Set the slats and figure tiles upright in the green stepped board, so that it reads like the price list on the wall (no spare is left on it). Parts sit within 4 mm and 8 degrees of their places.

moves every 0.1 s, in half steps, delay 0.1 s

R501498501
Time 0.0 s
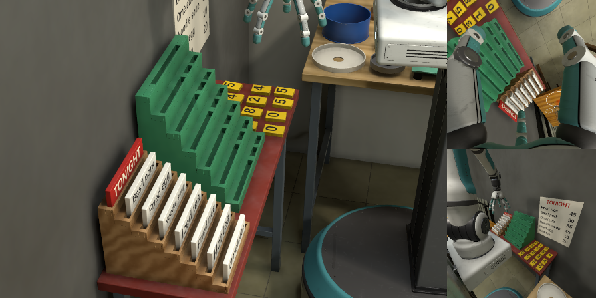C535 R527688637500600500487500401158t500410647i585472647m553573647r447573647l415472647e606584686

Ri502499499l498499499
Ri510497495l490497495
Ri519494489l481494489
Ri518494489l482494489
Ri516495489l484495489
Ri512496491l488496491
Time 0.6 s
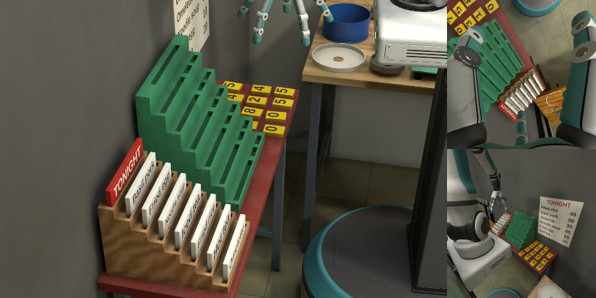C535 R527688637500600500487500401158t500410647i603467637m553573647r447573647l397467637e606584686

Ri507498494l493498494
Ri504499496l496499496
hold
B501505500
B502515500
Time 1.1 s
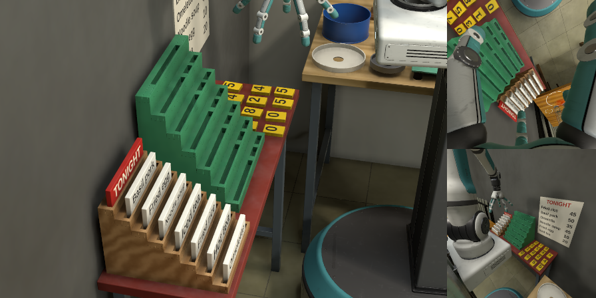C535 R527688637500600500487500401158t500410647i612464629m553573647r447573647l388464629e606584686

B502525500
B502526500
B502517500
hold
R503496516
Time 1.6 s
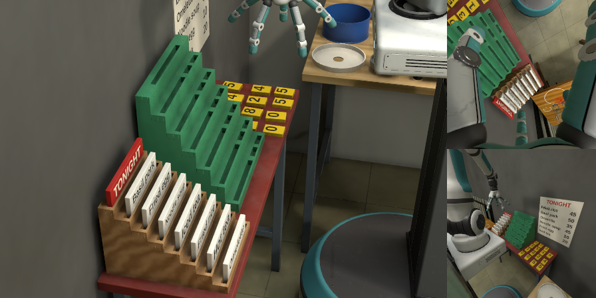C535 R524688625500600501487501401158t500410647i612464629m553573647r447573647l388464629e604584676

hold
hold
hold
hold
hold
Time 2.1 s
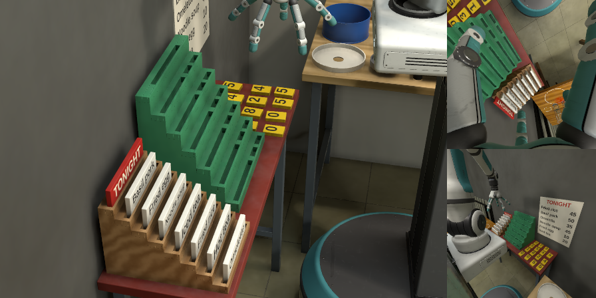C535 R525688627500600500487500401158t500410647i612464629m553573647r447573647l388464629e604584677

hold
R501510518501506499500t500503500m499498500r501498500
R500526535503514497500t500506500m497495500r503495500
R498546561505522493500t500509500m495493500r505493500
R497558581506528492500t500510500m494492500r506492500
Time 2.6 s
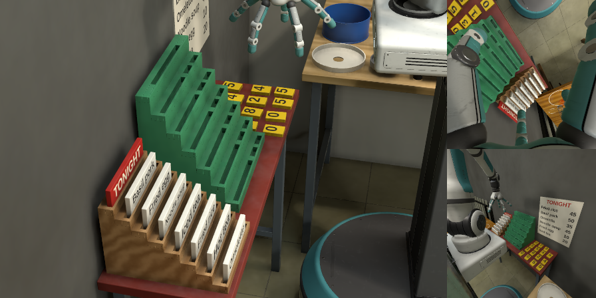C535 R524692632502600502480502402155t500415647i613464629m551569647r449569647l387464629e603584677

R497566589506532492500t500510500m494492500r506492500
R498568591506534492500t500507500m493491500r507491500
R500566592508534490500t500505500m494491500r506491500
R500566592509532492500t500505500m494491500r506491500
R500568592507532493500t500506500m494491500r506491500
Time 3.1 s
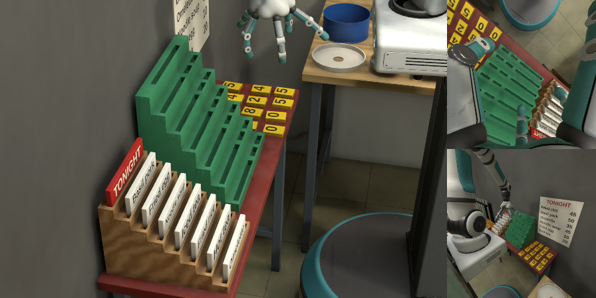C535 R524710656512599505452510413125t500427647i613464629m541556647r459556647l387464629e595585677

R500568592507532493500t500507500m494493500r506493500
R501566594509534492500t500508500m497497500r503497500
R503566592507534493500t500508500m498498500r502498500
R503566592507532493500t500498500m499498500r501498500
R503566592507532493500t500498500i499500502m497496500r503496500l501500502
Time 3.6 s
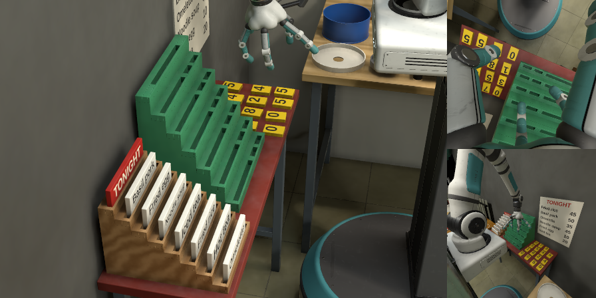C535 R524729681521598506428520433106t500438647i613464629m535549647r465549647l387464629e579590680

R503566592507534493500t500499500i501500500m500499500r501499500l499500500
R503566592507532493500t500505500
R505566592506532495500t500506500
R505566592507532496500t500502500i499500501m499499500r500499500l501500501
R505566592507534496500t500502500i497501503m498498500r501498500l503501503
